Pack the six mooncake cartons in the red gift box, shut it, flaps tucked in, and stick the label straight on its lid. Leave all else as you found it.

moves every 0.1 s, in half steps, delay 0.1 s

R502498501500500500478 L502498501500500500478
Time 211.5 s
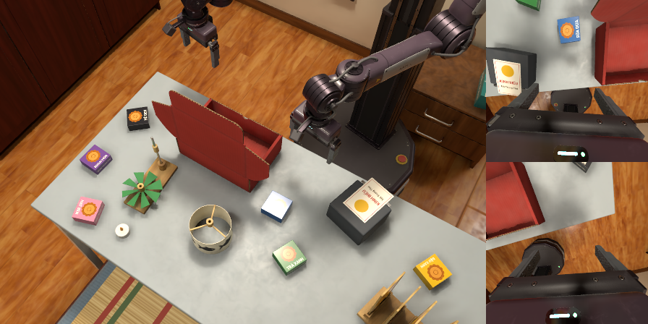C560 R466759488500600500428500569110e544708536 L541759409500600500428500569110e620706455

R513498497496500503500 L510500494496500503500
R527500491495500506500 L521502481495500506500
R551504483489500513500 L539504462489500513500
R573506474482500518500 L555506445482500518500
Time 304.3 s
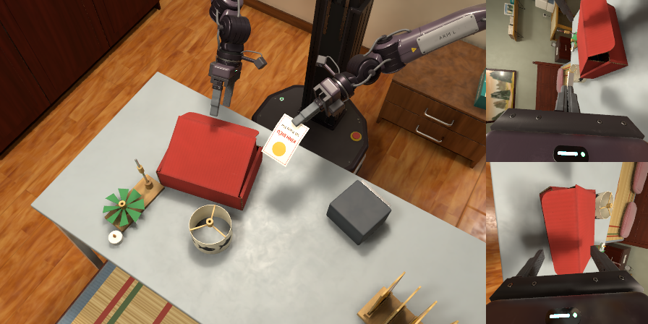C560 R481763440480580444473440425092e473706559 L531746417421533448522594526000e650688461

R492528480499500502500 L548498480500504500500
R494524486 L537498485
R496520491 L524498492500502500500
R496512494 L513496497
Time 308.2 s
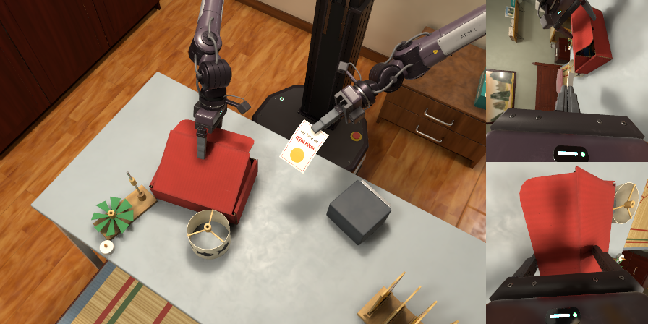C560 R474773419488593465469463413101e483704525 L541746413419533451522594526000e657678458

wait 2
R498516508511500496500
R498514508508500497500
R500512509503500499500
R502508510500500500500
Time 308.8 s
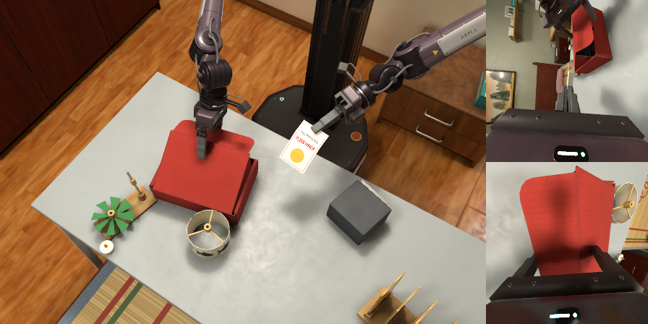C560 R474773419487592463469461413100e482704526 L541746412419533451522594526000e657678458

R506506514500502500500
R512504520502504501500
R519502530505506498500
R526500538509506496500
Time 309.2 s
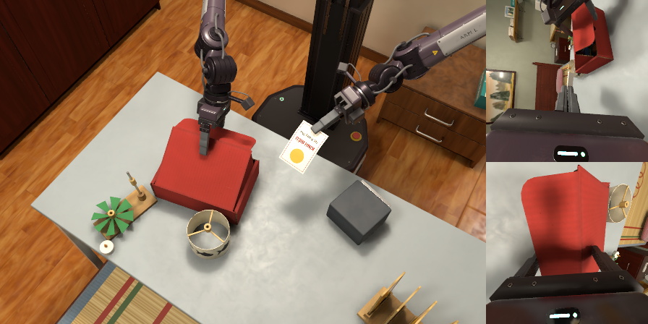C560 R476772421484590459468456416097e481705531 L541746412419533451522594526000e657678458

R528498543509508496500
R527498545511508496500
R525500544511508496500
R526500542511508496500
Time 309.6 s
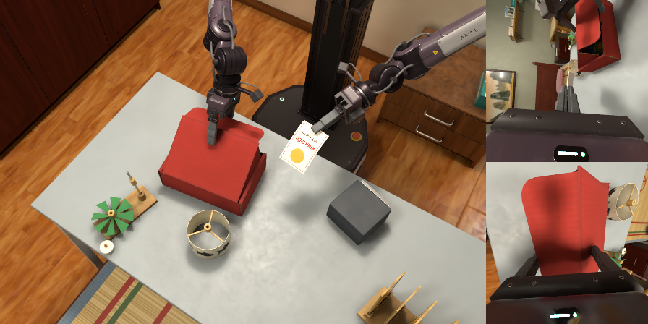C560 R482771428483591463462459417096e483708537 L541746412419533451522594526000e657678458

R526498542509508496500
R528498543509508496500
R528498543510508494500
R528498543510508494500
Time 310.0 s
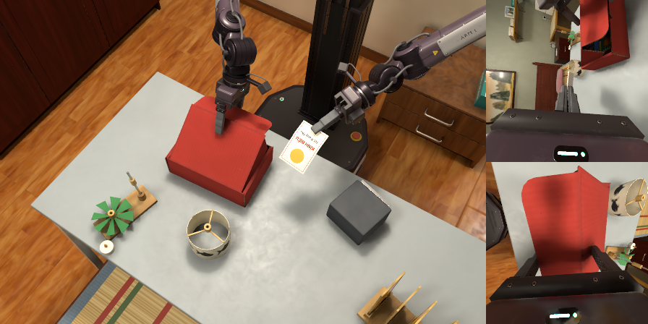C560 R487769436483593467456463418096e484710542 L541746412419533451522594526000e657678458

R525498539509508496500
R523500539509506496500
R518500531509506496500
R512500520
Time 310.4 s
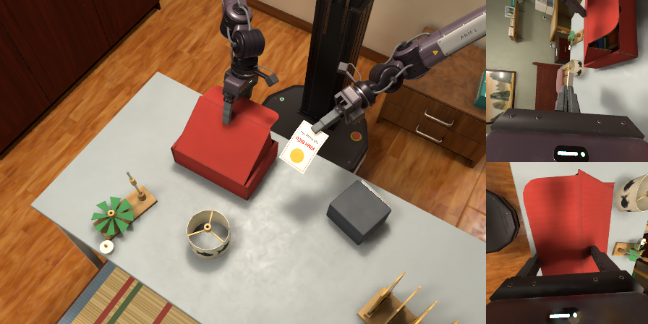C560 R492768443483594472451467419094e487711547 L541746412419533451522594526000e657678458

R507500513
hold
hold
hold
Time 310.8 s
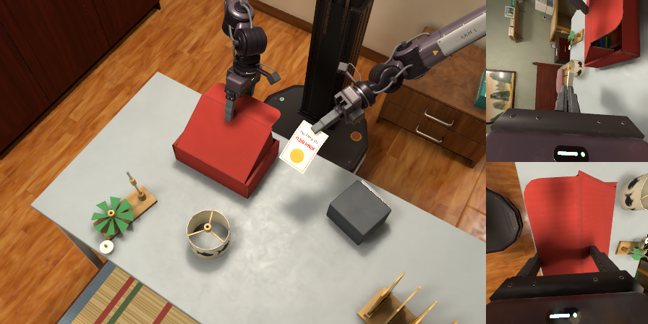C560 R493768445484595473450469419092e488712548 L541746412419533451522594526000e657678458

R500498504496500503500 L516504495500502500500
R500496504493500505500 L533510488500504500500
R498496504494500504500 L527508491
hold
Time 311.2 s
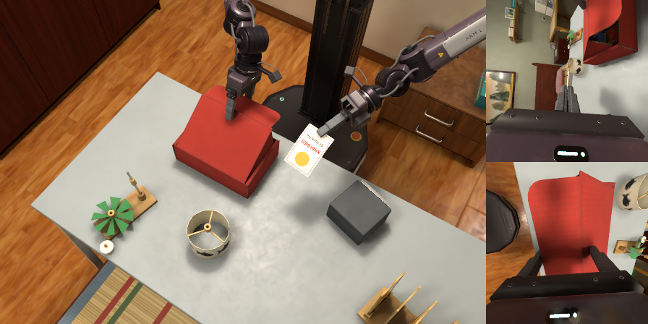C560 R494768445481594470451465420091e485711549 L545747410419533452523594526000e658676457

hold
R499498502495500502500 L516504495500502500500
R498496504488500505500 L537512485500504500500
R500494504482500509500 L560520474500508500500
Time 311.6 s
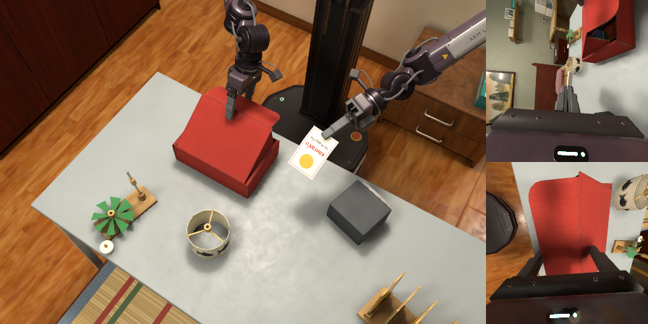C560 R493768445480592467452462421091e483710550 L549748409418533453523594526000e659675457

R504494504478500513500 L581526464500510500500
R504494506475500514500 L592530459500512500500
R500494504473498513500 L592530459500512500500
R501494503472496511500 L583530459498510499500
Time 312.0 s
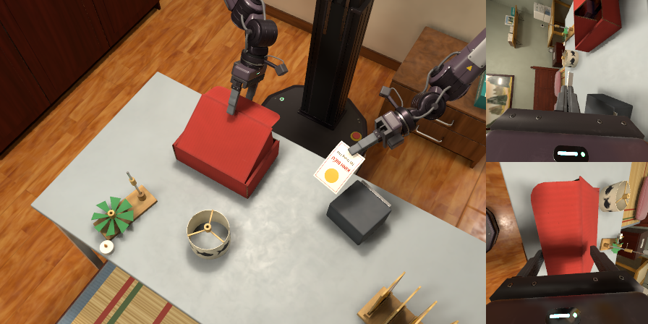C560 R494766446471583452456444430091e469703550 L567755400415533460525594524000e661669456

R501492503471494508500 L573532461498508499500
R501492503471492508500 L558536464
R502492501471492508500 L543538472
R502490501471492508500 L524536483500500500500
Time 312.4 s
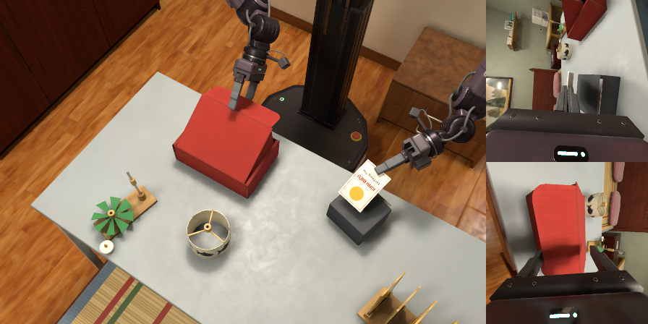C560 R494765445469568434464427442091e459696546 L582763391413533464526594522000e659672456

R502490501471490508500 L513534493
R502490501472490511500 L506532501
R504490500472492511500 L506526505
R504490500472492511500 L507524508
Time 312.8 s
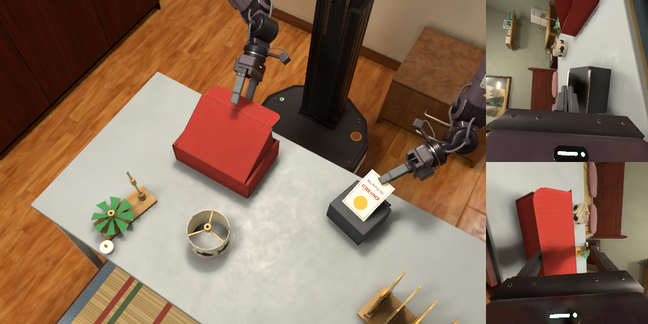C560 R495763445470551419473414456091e459695544 L585770389413533464526594522000e655679457

R504490502472490511500 L509522509
R504488502474490512500 L506522510
R504490502475490510500 L505522507
R504492497478490509500 L504522506
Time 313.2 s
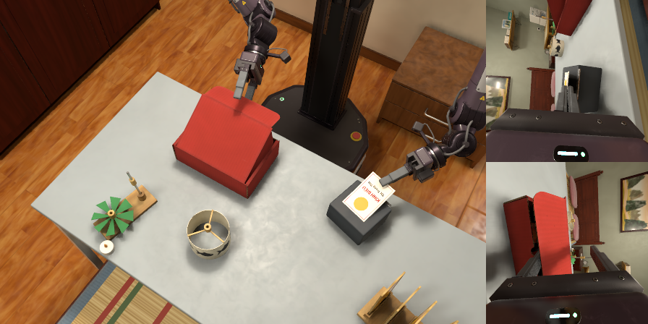C560 R496761445473531409484405473091e463698543 L586776391413533464526594522000e653684458

R499490493483494507500 L504520506
R497488487491496504500e503498486 L502514505
R496484487e494492486 L502508505500500500530
R495476488e487490491
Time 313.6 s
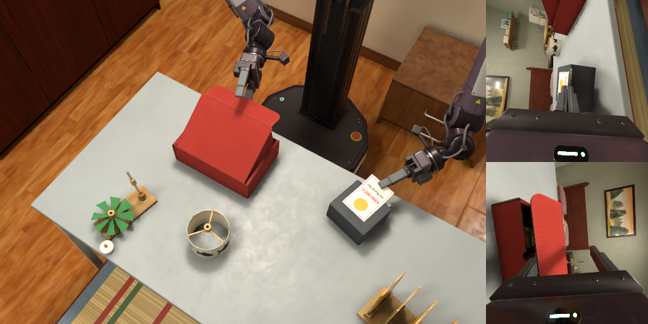C560 R496759442476520405489402483091e465699541 L587780391413533464526594522000e650687459

R493468492e484488496
R493464492e482484495
R493462492
R494464490
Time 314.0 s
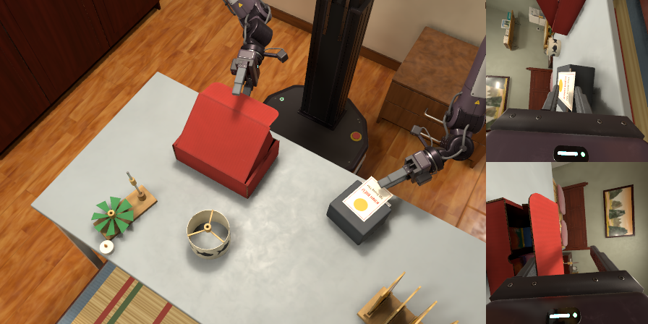C560 R494752439476520405489402482091e461696540 L587780392413533464526594522030e649688459

R493464487
R491466487
R488468487
R491476491
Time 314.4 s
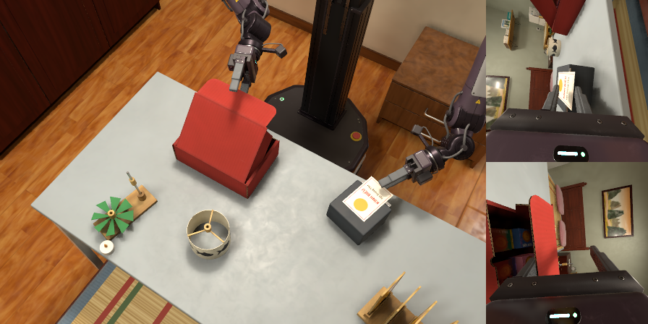C560 R493744436476520405489402482091e458693540 L587780392413533464526594522030e649688459

R494482495
hold
L501498503
hold
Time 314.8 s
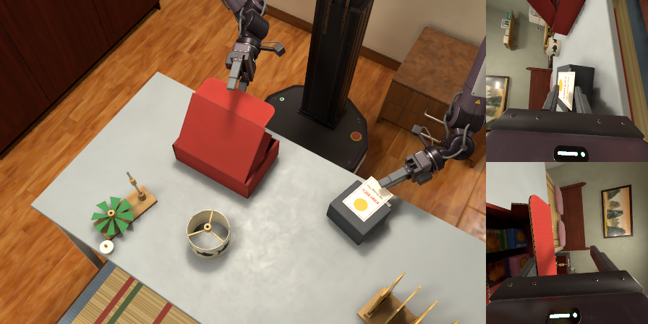C560 R492741435476520405489402482091e456691540 L587780392413533464526594522030e649688459

hold
L505498507
L513498513
L523498525
L530496533
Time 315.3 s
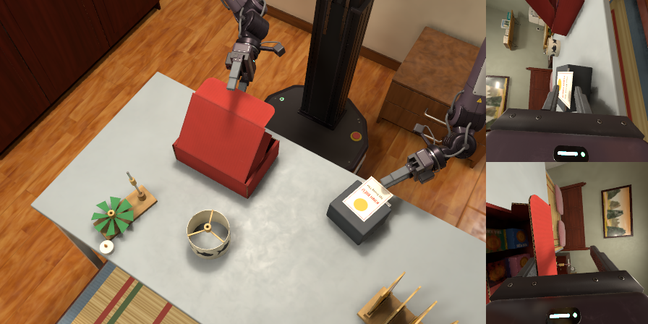C560 R492742435476520405489402482091e456691540 L589780393413533464526594522030e650688460

L519490538504496506500
L499484542510490512500
L477482542516486517500
L458480539520484523500
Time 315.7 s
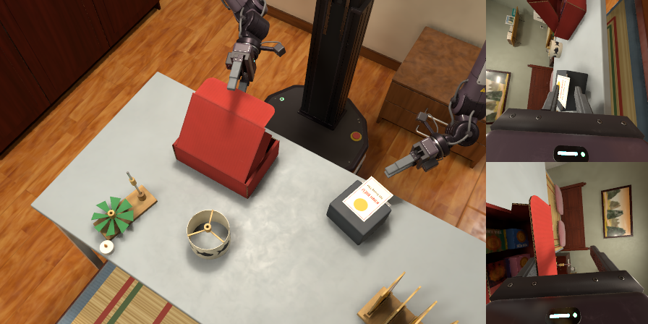C560 R492742435476520405489402482091e456691540 L592778402413530461519594529030e655686465

L447486538521484526500
L445492537521484524500
L446496536521482524500
L448498537521482524500
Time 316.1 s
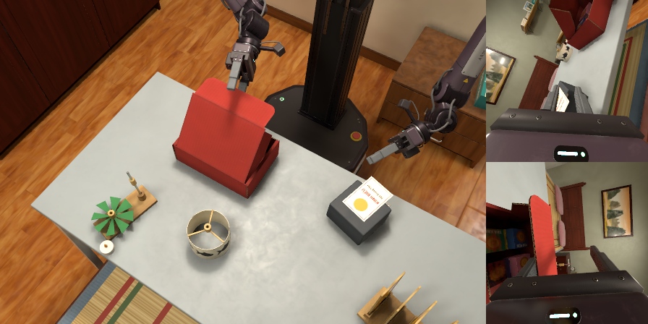C560 R492742435476520405489402482091e456691540 L580776410413521454497589545030e655689471

L447500538521482524500
L446500536519482525500
L444500535519482525500
L446498531521482524500
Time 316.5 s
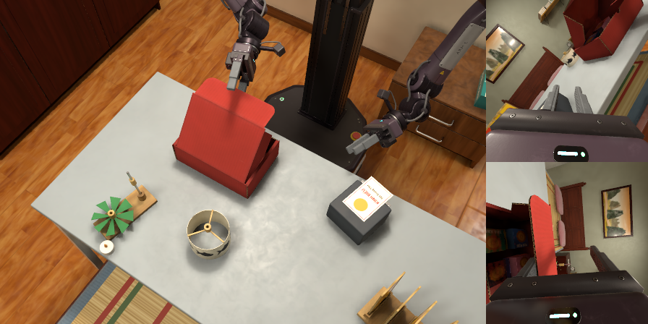C560 R492742435476520405489402482091e456691540 L569776417417512445474578557030e651696481

L444494528521482524500e470526529
L442490522521482524500e466526528
L439488519521484524500
L440488517521484524500
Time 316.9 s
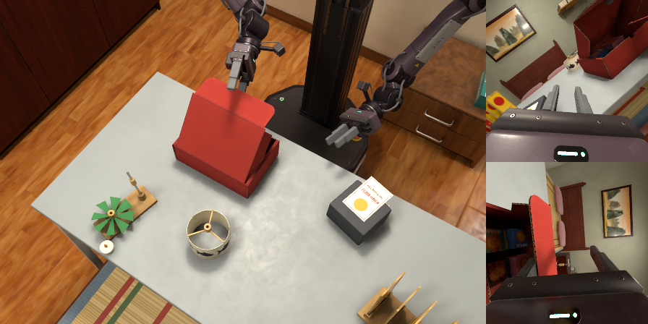C560 R492742435476520405489402482091e456691540 L556775422424507436452561563030e644702488

L440490517521482524500
L440490517520482523500
L440488517520482523500
L442488518521482524500
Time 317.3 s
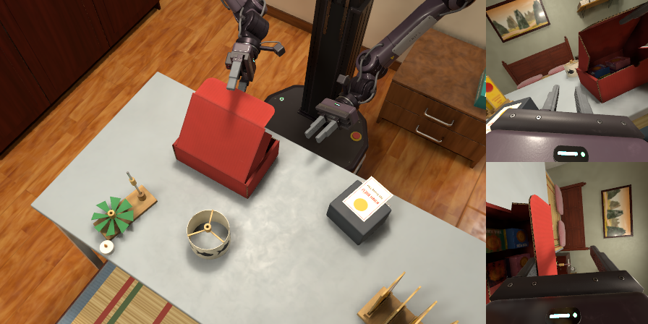C560 R492742435476520405489402482091e456691540 L542773426432505427434540564030e634708497

L442490518521482524500
L442490518521482524500
L443490516521484524500
L443492512520484523500
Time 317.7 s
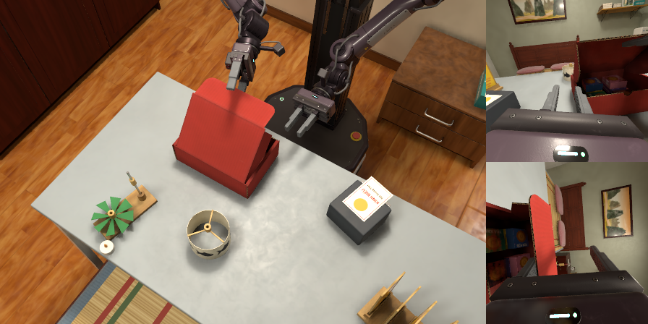C560 R491742435476520405489402482091e456691540 L529771429442506419420515559030e621711505

L449496495514488516500
R502498501 L454498477510492512500
L462502461
L469502451
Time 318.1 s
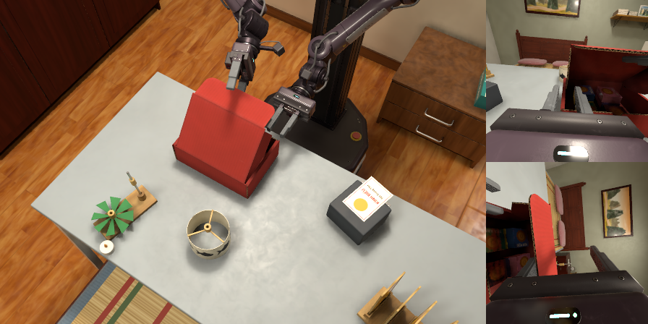C560 R491742435476520405489402482091e456691540 L517770427448508415415500552030e608713508

L476504454
L480504463
L487500478
L493498487
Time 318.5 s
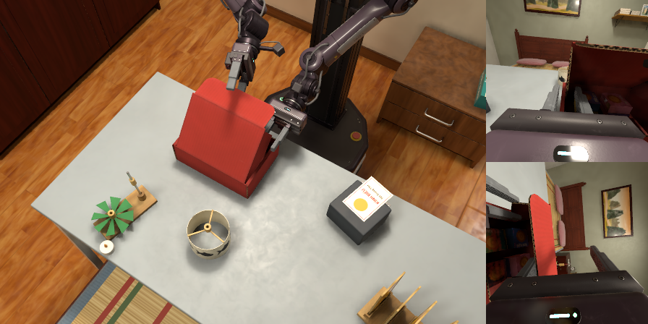C560 R491742435476520405489402482091e456691540 L512771417448507415415500552030e600714502

L498498495
hold
hold
L502500501500500500470
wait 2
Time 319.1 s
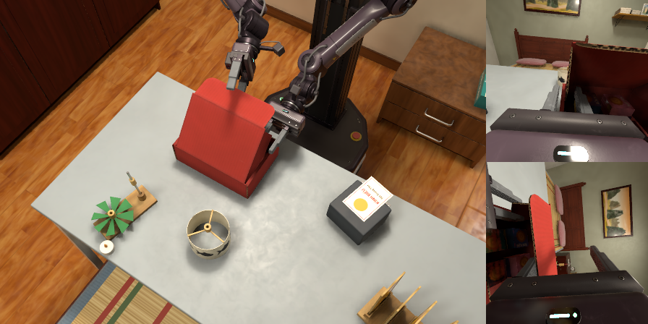C560 R491741435476520405489402482091e456691540 L511771416448508415415500553030e599714500

hold
hold
hold
hold
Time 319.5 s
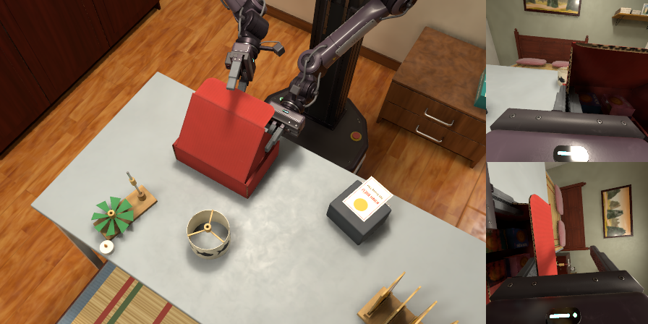C560 R491742435476520405489402482091e456691540 L511771416448508415415500553003e599714500

hold
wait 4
R504500506
R504506513
R510508530
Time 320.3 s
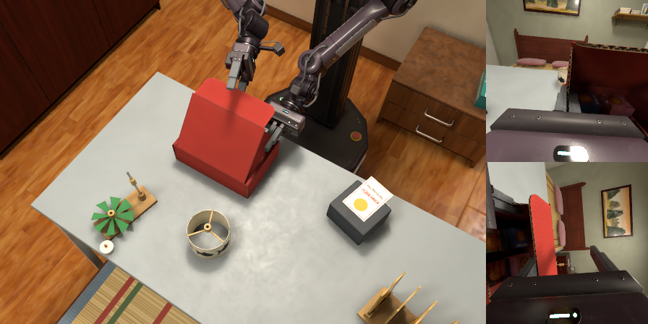C560 R491742435476520405489402482091e456691540 L511771416447508415415500553002e599714500

R515506550
R519502565502500501477e496504525
R519498570505502498500e498504539 L504500502499500502500
R516490557512504495500e497502546
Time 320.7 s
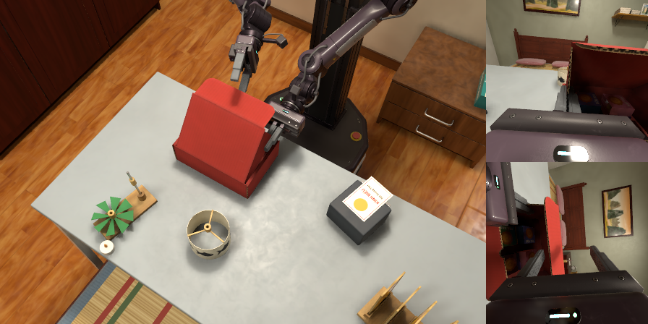C560 R494743445477521405489402482091e456693545 L511771416447508415415500553002e599714500

R508486538521508493500 L503500504499498502500
R498484513527508491500 L503500504497498501500
R489482495530508488500 L502500501497500501500
R482480487533510488500
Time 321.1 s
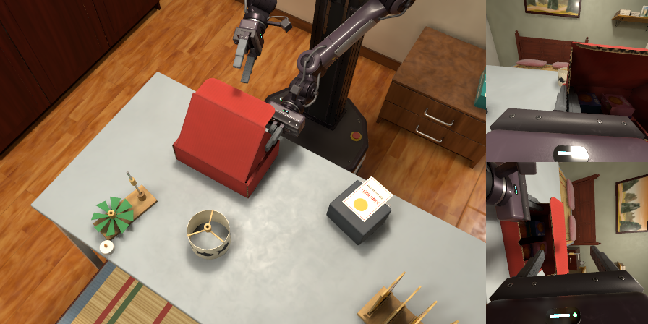C560 R495741454474536410482407468091e454691552 L511772416448506415415500552002e598714500

R480480486535510488500
R485484486532508489500
R487490487527508491500e499500529
R487494487527508491500e524530541
